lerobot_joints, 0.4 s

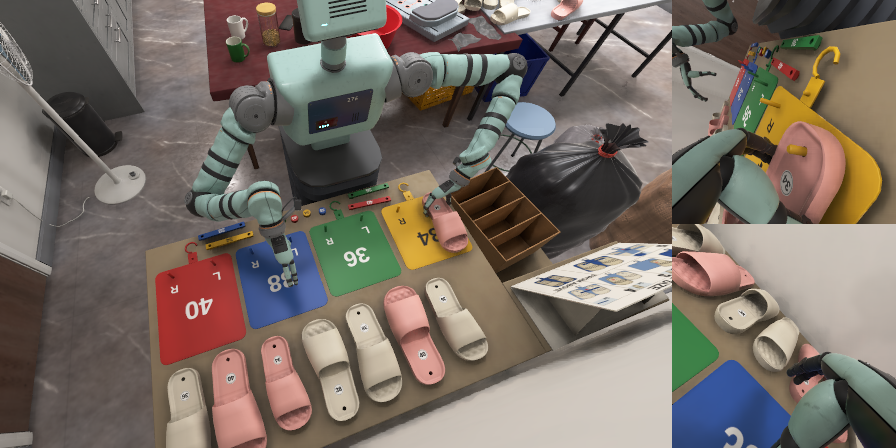R joints 27 48 -9 133 80 -123 85, 446 -256 927, 0 0 -100, 100 0 0, 81, tips 13 -16 100, 18 95 101, 3 95 102. L joints 27 91 -49 127 105 -32 -56, 361 267 823, 30 1 -95, -2 100 0, 70, tips 13 2 105, 17 -80 106, 4 -82 105. Torso joints 222. Base. Camera 800 -241 1715, -48 16 -86, 31 95 0
{"right_j1.pos": 27.2, "right_j2.pos": 48.2, "right_j3.pos": -8.7, "right_j4.pos": 133.5, "right_j5.pos": 79.7, "right_j6.pos": -123.4, "right_j7.pos": 85.4, "right_grip.pos": 100, "right_thumb_x.pos": 12.8, "right_thumb_y.pos": -15.8, "right_thumb_z.pos": 100.3, "right_index_x.pos": 17.7, "right_index_y.pos": 94.8, "right_index_z.pos": 101.4, "right_middle_x.pos": 3.3, "right_middle_y.pos": 94.8, "right_middle_z.pos": 102.1, "left_j1.pos": 26.9, "left_j2.pos": 91.2, "left_j3.pos": -48.6, "left_j4.pos": 127.4, "left_j5.pos": 104.6, "left_j6.pos": -32.2, "left_j7.pos": -56.4, "left_grip.pos": 87, "left_thumb_x.pos": 12.6, "left_thumb_y.pos": 1.9, "left_thumb_z.pos": 104.7, "left_index_x.pos": 17.3, "left_index_y.pos": -80.3, "left_index_z.pos": 105.7, "left_middle_x.pos": 3.8, "left_middle_y.pos": -82.0, "left_middle_z.pos": 105.2, "t1.pos": 221.6, "forward.pos": 0.0, "left.pos": 0.0, "turn_left.pos": 0.0}

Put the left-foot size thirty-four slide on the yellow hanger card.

{"right_j1.pos": 27.2, "right_j2.pos": 48.1, "right_j3.pos": -8.7, "right_j4.pos": 133.5, "right_j5.pos": 79.7, "right_j6.pos": -123.4, "right_j7.pos": 85.4, "right_grip.pos": 100, "right_thumb_x.pos": 12.9, "right_thumb_y.pos": -15.9, "right_thumb_z.pos": 100.1, "right_index_x.pos": 17.6, "right_index_y.pos": 94.9, "right_index_z.pos": 100.9, "right_middle_x.pos": 3.4, "right_middle_y.pos": 95.2, "right_middle_z.pos": 102.3, "left_j1.pos": 26.5, "left_j2.pos": 90.4, "left_j3.pos": -48.9, "left_j4.pos": 126.9, "left_j5.pos": 103.7, "left_j6.pos": -31.8, "left_j7.pos": -56.6, "left_grip.pos": 88, "left_thumb_x.pos": 12.6, "left_thumb_y.pos": 2.9, "left_thumb_z.pos": 104.7, "left_index_x.pos": 17.4, "left_index_y.pos": -81.4, "left_index_z.pos": 105.7, "left_middle_x.pos": 3.8, "left_middle_y.pos": -83.1, "left_middle_z.pos": 105.3, "t1.pos": 221.7, "forward.pos": 0.1, "left.pos": 0.0, "turn_left.pos": 0.0}
